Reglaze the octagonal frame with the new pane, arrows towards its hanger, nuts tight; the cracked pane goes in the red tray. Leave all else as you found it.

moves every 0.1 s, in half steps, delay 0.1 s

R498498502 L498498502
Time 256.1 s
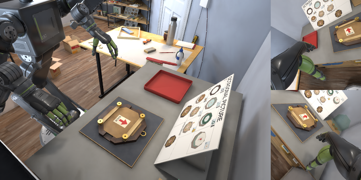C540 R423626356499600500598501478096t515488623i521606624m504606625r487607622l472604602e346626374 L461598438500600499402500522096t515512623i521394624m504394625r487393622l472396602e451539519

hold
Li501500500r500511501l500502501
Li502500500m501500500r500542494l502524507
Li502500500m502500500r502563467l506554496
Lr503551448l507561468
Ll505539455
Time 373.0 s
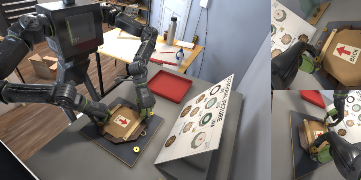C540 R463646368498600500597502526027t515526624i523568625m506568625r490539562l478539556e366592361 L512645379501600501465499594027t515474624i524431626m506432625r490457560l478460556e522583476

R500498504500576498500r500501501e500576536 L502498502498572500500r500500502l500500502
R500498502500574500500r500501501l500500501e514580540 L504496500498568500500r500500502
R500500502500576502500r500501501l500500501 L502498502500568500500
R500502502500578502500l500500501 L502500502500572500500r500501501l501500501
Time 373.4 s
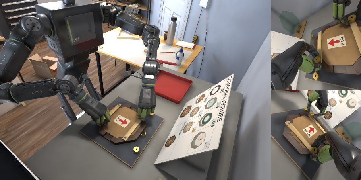C540 R463646368500600501595500470027t515526624i523568625m506568625r490540565l479539558e364606368 L513645379501600501518499598027t515474624i524431626m507432625r490458563l478460558e523583476

R500502502498580500500r500500501 L500502502500576502500r500501501
R500502502498560500500 L498502502498558502500
R500500504500528502500 L496498504498528500500r500501501l500501501
hold
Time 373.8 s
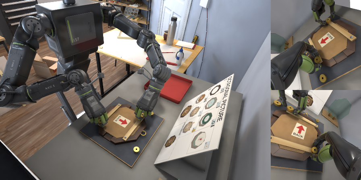C540 R463646368501600500567500426027t515526624i523568625m506568625r490540566l478539559e372616373 L513645379500600501563500578027t515474624i524431626m507432625r490459564l478460558e516587468

Lr500501501
L502498504l501500500
hold
Rt500505500i500496500m500495500 Lt500497500i500507499m500505500
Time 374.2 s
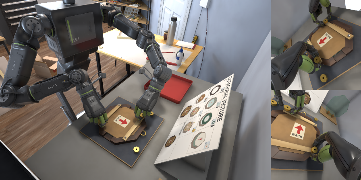C540 R463646368500600500565501424027t515526624i523568625m506568625r490540566l478539559e374616373 L513645379500600501565499576027t515474624i524431626m507432625r490460566l478461559e516587468

hold
Rt500505500m500495500 Lt500497501i500506500m500505500
Rt501500500i500496500m500495500 Lt500497500i500504500m500505500
Rt500499500m500499500 Lt501500500i499500500m500501500
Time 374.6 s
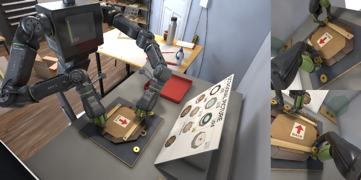C540 R463646368499600501565501424020t515529625i523564625m506564625r490540566l478539559e374616373 L513645379501600501565499576020t515472624i524437626m507436625r490460566l479461559e515587468

Ri500496500 Lt501494498i499503498m499503498r500500499l500500499
Rt500508499i500500499m500497499 Lt501487496i499506498m499506497r500500497l500500497
Rt501515497i500497499m500494498r500500497l501501498 Lt501484496i499507498m499507497
R500498504500494500500t501515496 L500498504500494500500t500488497i499506499m500506498r500500497
R500498502500468500500i499495499m499494497r500500497l501501497 L500498502500468500500t500491497r500500497l501499498
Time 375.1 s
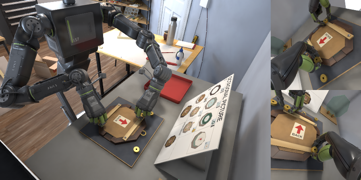C540 R463646368499600501565501424018t515530625i524563625m507563626r490540565l479539558e374616373 L513645379501600501565499576017t516469624i523438625m506437625r490460563l479460557e516587468

R500500502500442500500t501513496i499494498m499492497r500500497 L500498502500444500500l501499498
R500498502500432500500t501513496r500500497l500500498 L500498504498434500500r500500497l501499498e534480540
R500498502500428500500t501515496i499492498r500500497l500500498 L500498504498432500500t501491498r500499497l500500498
R500498502500428498500t501518495i499491498m500491497r500500497l500500498e475448473 L500498504500432500500t501488497m500507498l500500498e514480516
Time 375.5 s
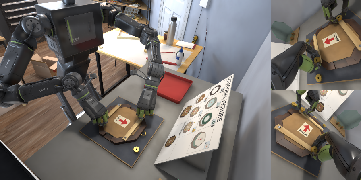C540 R463646368499600500590501457017t515531624i524563625m506562625r490540561l479540555e367610370 L513645379501600501530499595017t514470623i523439625m506437625r490460560l479459554e521585474

R500498504500428498500l500501498e484432466 L500498504500432502500t502486496i499507497m500508497r500499498l500500498
R500498504500428500500t501518494r500501497l500501498e500428464 L500500504500432502500r500499498l500499498
R500498502500428500500i498492497l500501498e511448473 L500500504500432500500
R498498502502424500500 L500498502500426500500m499509497r500499499
